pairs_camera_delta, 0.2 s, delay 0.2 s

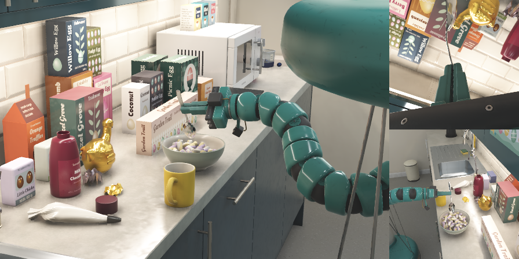R -24 -58 1720, -93 1 36, -21 80 -56, 2. Camera 642, 2 -96 -29

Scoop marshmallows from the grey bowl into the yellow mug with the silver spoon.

position x=-5 y=+4 z=-8 rotation rx=-11.2 ry=-1.1 rz=+9.2 grip=-1
